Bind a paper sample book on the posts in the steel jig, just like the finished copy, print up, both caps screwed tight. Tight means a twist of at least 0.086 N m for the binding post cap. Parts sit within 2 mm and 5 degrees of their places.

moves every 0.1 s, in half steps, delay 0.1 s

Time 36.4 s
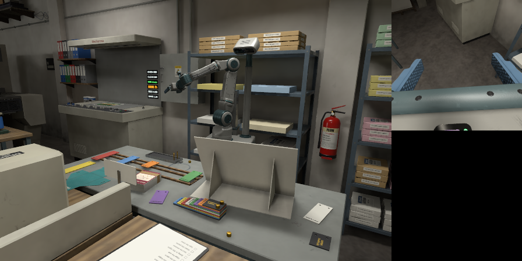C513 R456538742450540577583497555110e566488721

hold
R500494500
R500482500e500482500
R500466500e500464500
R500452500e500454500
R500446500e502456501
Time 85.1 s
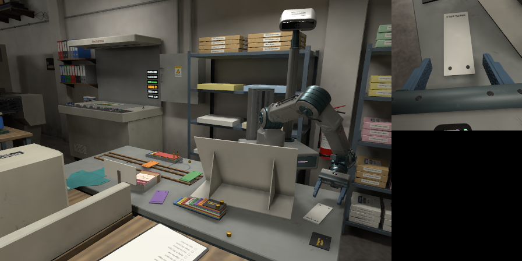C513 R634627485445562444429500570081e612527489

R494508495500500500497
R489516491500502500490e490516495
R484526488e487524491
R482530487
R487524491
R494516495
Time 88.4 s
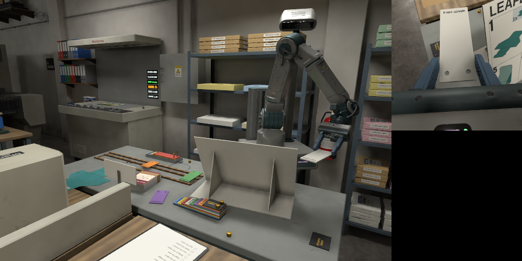C513 R622571479440562448434500575056e603473536

R437386485499514502500
R427394484499516502500
R419400486499518502500
R405410490499520502500
R396420495499522502500
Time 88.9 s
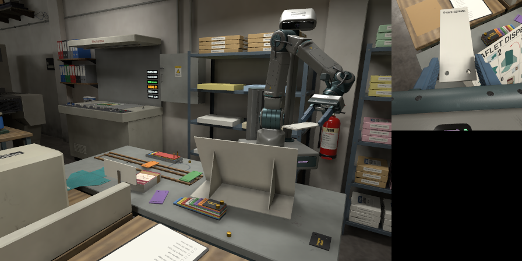C513 R604543474433561456445500584056e605464565

R388434503499524502500
R382444511499526502500
R378456525499526504500
R377466534499526504500
R378476546497524505500
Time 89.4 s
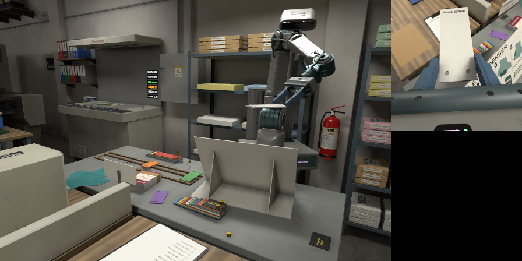C513 R574528477424559472465500594056e608464575

R381482556497524505500
R384490565499522504500
R387496570499522504500
R391502576500522506500
R394506581500522506500
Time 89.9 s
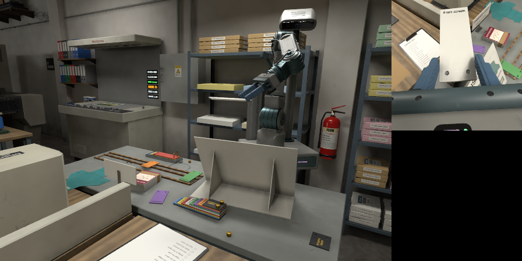C513 R543525492418556487484500599056e610464581

R400510585499520504500
R403514589501520504500e509500502
R406518592501520504500
R408520593501520504500
R413524596501518502500
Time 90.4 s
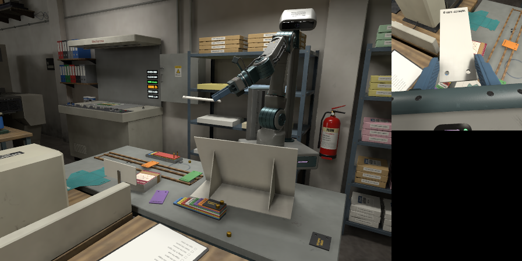C513 R517528514415553502502500600056e611464582

R416526599501518502500
R419528603501518502500
R424530603501520502500
R428534604500520500500
R433538607499520498500
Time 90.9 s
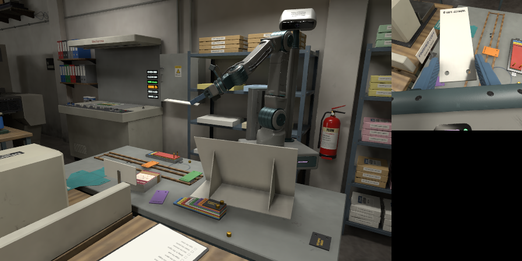C513 R496536540416552517519500598056e607464579

R438542610499520498500
R443546610499520498500
R450552608499520498500
R456560607499518496500
R463572602497518497500
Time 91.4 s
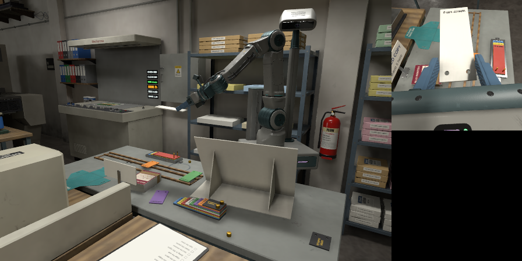C513 R480548568422554530536500593056e595464576

R468580597496518495500
R473592587498516494500e410520497
R478600575499514496500e401526502
R485612565497512497500e393534504
R489618549497508497500e391544505
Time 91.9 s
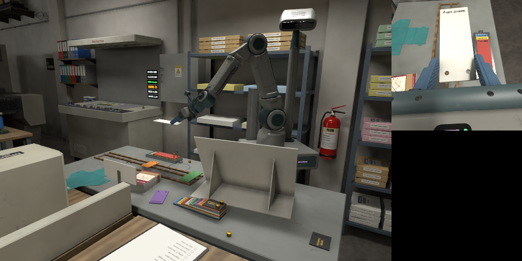C513 R473571591429558540549500587056e573468573

R492622538499506498500e388554510
R494624529499506498500
R497622520
R499614511
R500588506498500501500
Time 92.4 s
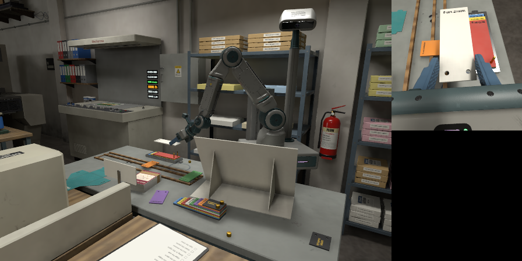C513 R471603599433560543553500585056e545483575

R501558504
R501528502
hold
hold
hold
hold
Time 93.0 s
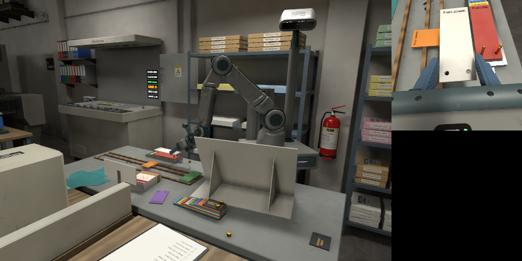C513 R471613600433561542554501584056e534493576

R499494511
R499490525
R497492553
R495498574
R492510586
R492522581e486522558
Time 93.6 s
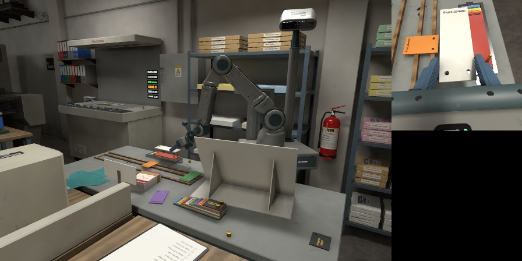C513 R470612609433561542554500584056e534492582

R496526559e484524546
R498520536e487520529
R500512515e493512512
R500504506502502499500e497504505
hold
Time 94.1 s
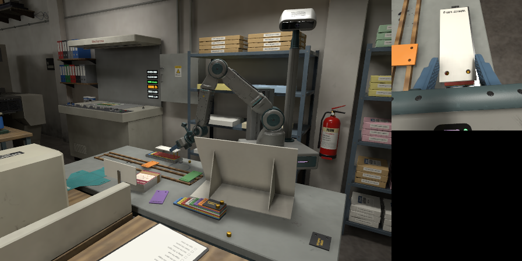C513 R469617623433561542554500584056e531496592

hold
R499500498
R498502499
R498508499
R498514501
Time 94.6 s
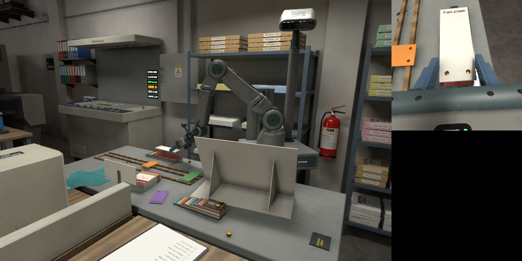C513 R468618623433560543554500584056e531497592

R498520501
R500526500
R500530500
R500532500
R500524500
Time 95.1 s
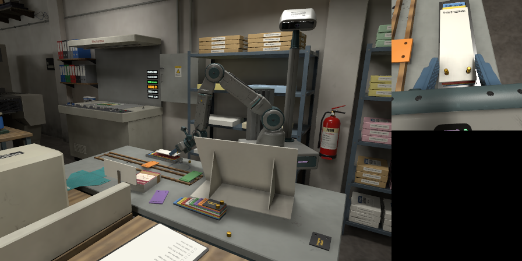C513 R468624623433561543554500584056e527502593

R500514500500500500511
hold
hold
hold
R502500499
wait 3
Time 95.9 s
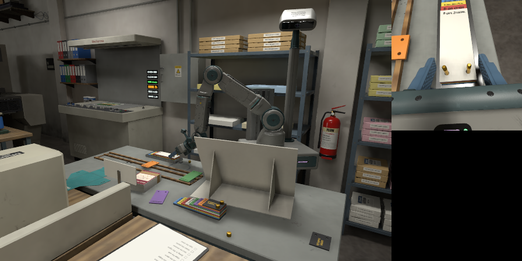C513 R468627623433561543554500584067e525504593

R500482500
R499460498
R495428491498498499500
R491402482497494497500
R485386469496490495500
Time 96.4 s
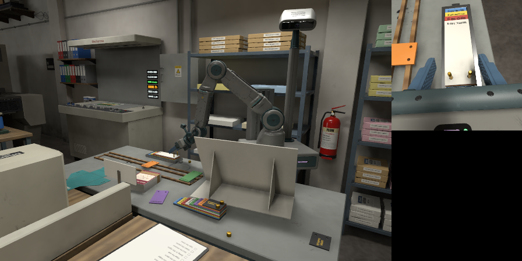C513 R467616622433561542553500585067e530498591

R482384459496488495500
R477384450496486493500
R477384448495484491503
R477386444497480490500
R476388440497478490504
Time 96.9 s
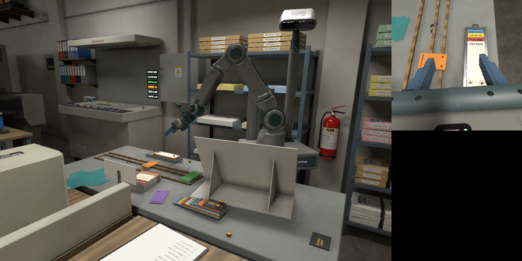C513 R463586610433567531542500591070e552478582

R476396438497474490500
R477400436496470493503
R483414434498462492500
R491428434498454494503
R502460441499450498500
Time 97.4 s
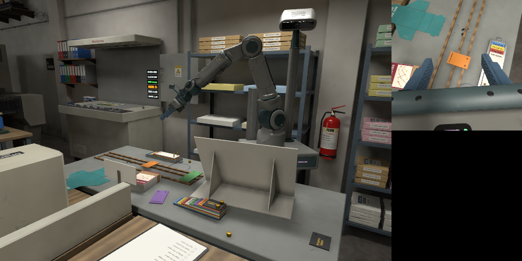C513 R458561593432572511515500599080e568470569

R511490453501450502500
R522516460501452502500
R528536467499456504500
R533550472497458505500
R543568475497458505500
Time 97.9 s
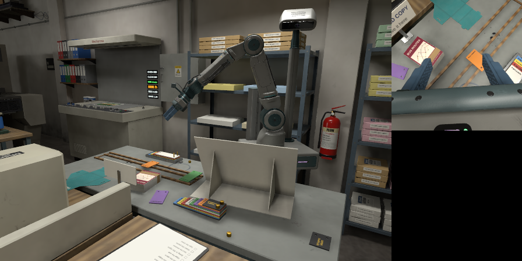C513 R462563582432571481474500597080e573468581

R554586472498454507500
R566602470498454507500
R571606473496456507500
R573606472495460506500
R575606472497464505500e429544542
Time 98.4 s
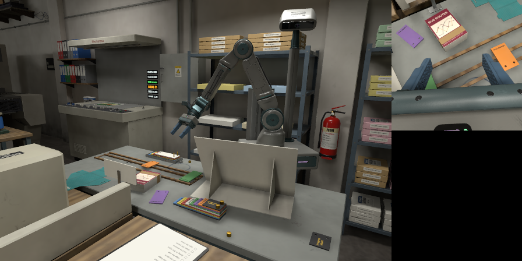C513 R478586575440566454440500580080e562473589

R578604473497466505500
R578604473497468503500
R564592477496474501500e420562513
R543566483496484501500e423554458
R530546487498490501500e424552397
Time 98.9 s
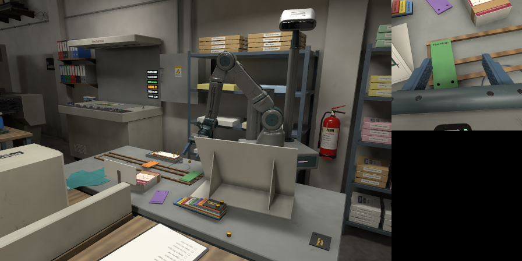C513 R496611569452562438421500561080e543487597

R524538489500492500500e425560365
R520536490500492500500e430576360
R519534492500494500500e439588370
R519538492500494500500e449596388
R515536494501494502500e462592411
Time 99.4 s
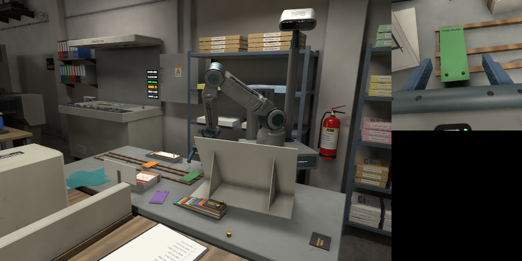C513 R502620567456562435417500556080e525504567

R508524498e477560450
Re493524483
hold
hold
R498506494500500500497
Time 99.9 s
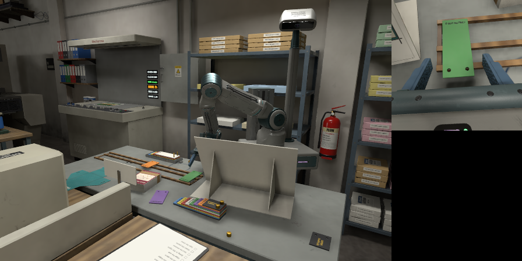C513 R503624567457562434416500554080e520517555

R495516491500500500491
R493526490
R491528492e488532489
R496522495e490528488
R499512496e495518491
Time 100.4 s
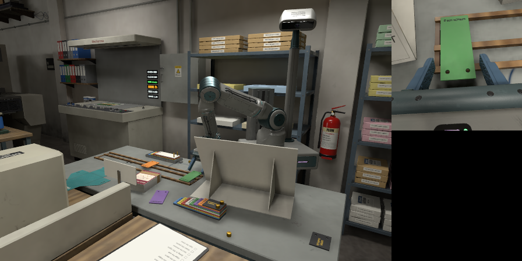C513 R502629565457562434416500554071e518521553

R499506498
R500502500
hold
R500500500500500500474
hold
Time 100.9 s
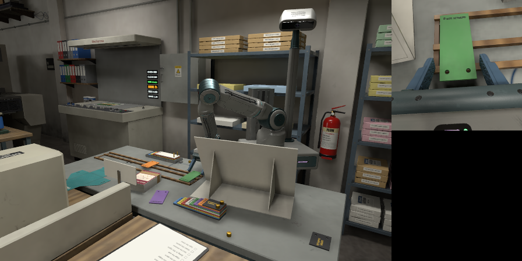C513 R502630564457562434416500554070e518523552

hold
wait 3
R499486504500502500500
R493470510500508500500
R483456526500522500500
R472454541500534500500
